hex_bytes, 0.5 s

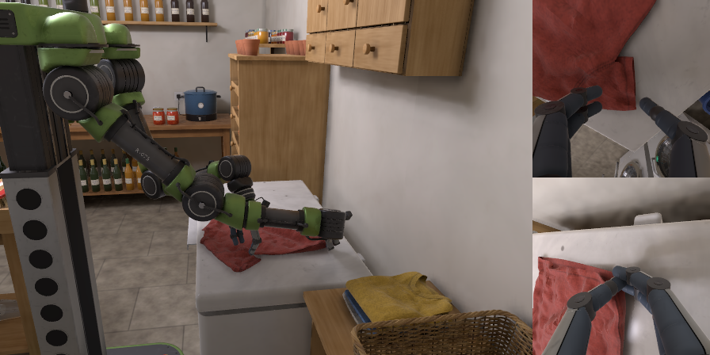R 214 597 1109, 27 80 53, 35 43 -83, 0, tips 0 1 144, 12 -3 146, -12 6 147. L -57 563 1022, -6 100 7, 61 9 -78, 49, tips 0 33 145, 12 -33 147, -12 -33 146. Base. Camera 1484, 0 32 95, 100 -1 0

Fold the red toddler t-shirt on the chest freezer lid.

8098057F788F7F984DFFF8008008008008008008008008007B38E18EE8008008009E1800800800800800800800800800800800800
